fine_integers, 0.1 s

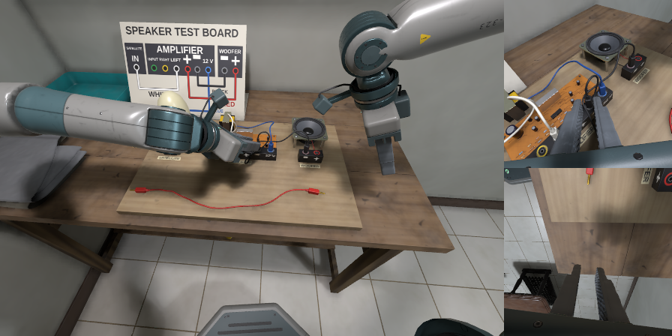R 424 -309 945, -14 -48 -87, 96 -27 0, 25. L 561 -24 886, 52 -56 -64, -73 -68 1, 19. Camera 132 -4 1290, 65 -3 -76, -5 -100 0
42443,-30878,94486,22111,16725,-5886,2479,56055,-2423,88612,23578,-10199,11047,1879

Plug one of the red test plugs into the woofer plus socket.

42668,-29350,93685,22128,16698,-5878,2479,54266,-314,90739,23727,-10624,10601,1879
